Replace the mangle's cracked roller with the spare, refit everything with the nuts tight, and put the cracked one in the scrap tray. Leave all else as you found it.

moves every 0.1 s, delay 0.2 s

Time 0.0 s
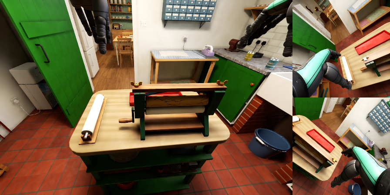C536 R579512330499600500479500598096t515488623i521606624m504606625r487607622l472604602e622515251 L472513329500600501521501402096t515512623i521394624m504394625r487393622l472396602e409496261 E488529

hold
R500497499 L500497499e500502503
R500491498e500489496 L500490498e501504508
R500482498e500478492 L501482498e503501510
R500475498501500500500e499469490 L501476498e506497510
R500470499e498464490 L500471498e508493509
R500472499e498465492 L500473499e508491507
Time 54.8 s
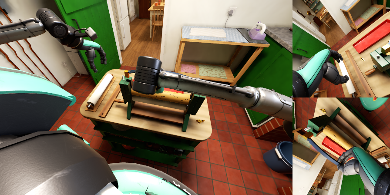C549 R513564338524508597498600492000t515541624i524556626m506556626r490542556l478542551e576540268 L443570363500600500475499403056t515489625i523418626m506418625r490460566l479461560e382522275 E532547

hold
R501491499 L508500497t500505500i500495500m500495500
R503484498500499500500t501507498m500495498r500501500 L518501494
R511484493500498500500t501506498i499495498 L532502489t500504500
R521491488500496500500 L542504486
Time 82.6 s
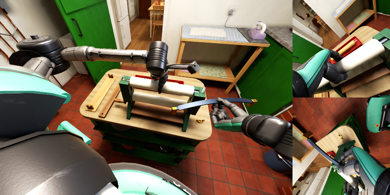C549 R563577310490508599501600492001t515541624i524556626m506557626r490543556l478542551e619541203 L515583339500600501477501403039t515481624i524427625m506427625r490457556l478458551e424538326 E532547

Rt501505498i499495498m500495497 L499523499
L499526499
L500523499
L500520499t503476494i498513497m500513496
L500510499t501492499i499504499m500505499
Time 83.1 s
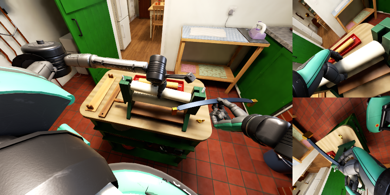C549 R563577310490508599501600492000t515541624i523556625m506556625r490543556l478542551e619541203 L515594339499600501477501403039t515481624i524427626m506427625r490457556l478458551e424541326 E532547

Lt500501500i500499500m500499500
Lt500501500i500498500
Lt500501500i500498500m500499500
Lt500502500i500498500m500498500
L499500499t500505500i500495500m500495500r500501501l500501501
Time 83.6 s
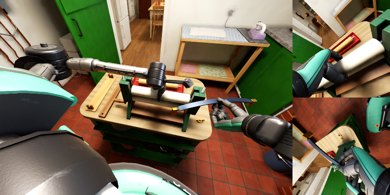C549 R563577310490508599501600492000t515540624i523556625m506556625r490543556l478542551e619541203 L515597340500600501477501403043t515483624i524425626m507425626r490457556l478458551e424544326 E532547

Lt500509500i500490500m500490499r500500503l500500503
Lr500501504l500501504
Lr500501503l501502506
Lt501501500r500503504
Lr500502504l501501502
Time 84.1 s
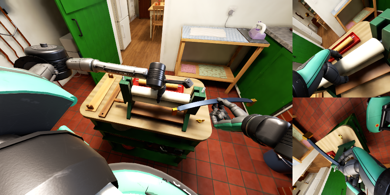C549 R563577310490508599501600492000t515541624i523556625m506556625r490543556l478542551e619541203 L515598339500600501477501403059t514491624i524416626m507416625r490457559l478459554e424544326 E532547

Ll500500502
Lr500500502
Lr500500502
Lr500500502l501500501
hold
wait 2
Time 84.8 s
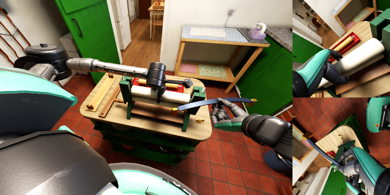C549 R563577310490508599501600492000t515541624i523556625m506556625r490543556l478542551e619541203 L515598339500600501477501403062t515492624i524415625m507415625r490460566l479461559e424544326 E532547

hold
L500499500
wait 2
L500492500
R499499500 L500483500
R493496504500501500500 L498470501
R484493508501503500500 L495461502e494484500
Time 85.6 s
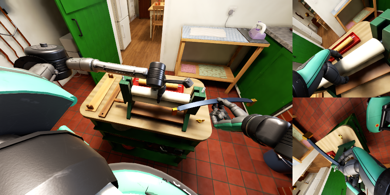C549 R563577310490508599501600492000t515541624i523556625m506556625r490543556l478542551e619541203 L515597339500600501477501403062t515492624i524415625m507415625r490460566l479460560e424543326 E532547

R471488515501506501500 L485461505e484482495
R462485520501508501500 L473468508e473483488
R456482524501509501500 L460479513499500500500
R455483524501510500500 L451487515t500497500i499503500m500503500
R454482524501510500500 L447491516t500495500i499502500m500502500
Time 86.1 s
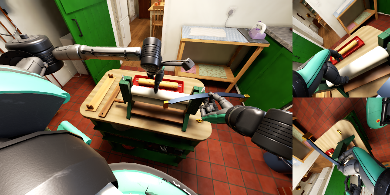C549 R553573316497507600499600493000t515541624i523556625m506556625r490543556l478542551e616543220 L509580341500600501477501403062t515492624i524415625m507415625r490460566l479460560e417536324 E532547

R454482524501509500500 L447492516500501499500t500485499i499507500m499507500r500499498l500500498
R455482524501509501500 L448492516t500497500i500502500m500501500r500500501l500501500
R456482524501509501500 L448492516t500503500i501500500r500500501
R457484523501509501500 L448492516l500500501
R459489521501508500500 L448492516499500500500i500499500
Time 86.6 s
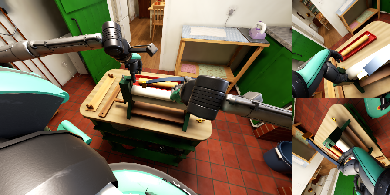C549 R531564328514506599498600494000t515540624i523556625m506556625r490543556l478542551e598542252 L484575349500600501476501403047t515482624i523420626m506420625r490460565l479461559e395531304 E532547

R468500516501506500500 L448492516
R479511510501504500500 L449492516
R491518504 L452492514
R498516501 L457492513e491500473
R501510500 L466494510500501500500e495502482
